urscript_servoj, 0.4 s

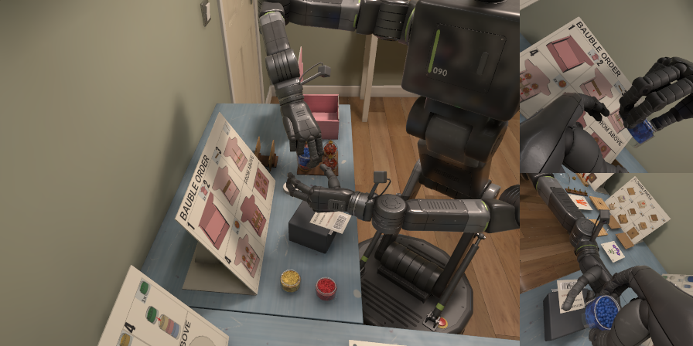R joints 104 60 -110 112 107 -45 -21, 422 -180 248, 0 0 -100, 41 91 0, 44, tips 15 15 124, 24 73 125, 6 74 125, -10 42 56, -22 42 51. L joints 32 10 -54 79 118 -26 4, 425 -177 194, -38 -93 0, -93 38 0, 78, tips 15 0 125, 23 -93 126, 6 -93 125, -10 -40 66, -21 -39 59. Torso joints 394. Base. Camera 999 295 829, -50 -58 -64, -71 70 -7
servoj([1.8136, 1.0497, -1.9119, 1.9578, 1.8595, -0.7912, -0.3751]) # right
rq_move(138) # right
set_thumb([0.015, 0.015, 0.124]) # right
set_index([0.024, 0.073, 0.125]) # right
set_middle([0.006, 0.074, 0.125]) # right
set_ring([-0.010, 0.042, 0.056]) # right
set_little([-0.022, 0.042, 0.051]) # right
servoj([0.5629, 0.1767, -0.9462, 1.3851, 2.0528, -0.4625, 0.0769]) # left
rq_move(47) # left
set_thumb([0.015, 0.000, 0.125]) # left
set_index([0.023, -0.093, 0.126]) # left
set_middle([0.006, -0.093, 0.125]) # left
set_ring([-0.010, -0.040, 0.066]) # left
set_little([-0.021, -0.039, 0.059]) # left
set_torso([0.394])
set_base([0.000, 0.000, 0.0000])

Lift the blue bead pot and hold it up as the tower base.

servoj([1.7169, 1.0344, -1.9262, 1.9341, 1.8202, -0.7237, -0.4309]) # right
rq_move(178) # right
set_thumb([0.018, 0.047, 0.116]) # right
set_index([0.022, 0.057, 0.122]) # right
set_middle([0.006, 0.057, 0.120]) # right
set_ring([-0.011, 0.042, 0.057]) # right
set_little([-0.022, 0.042, 0.050]) # right
servoj([0.5632, 0.1775, -0.9470, 1.3863, 2.0528, -0.4621, 0.0783]) # left
set_thumb([0.015, -0.001, 0.124]) # left
set_index([0.023, -0.093, 0.125]) # left
set_middle([0.006, -0.094, 0.125]) # left
set_base([0.000, 0.000, -0.0001])
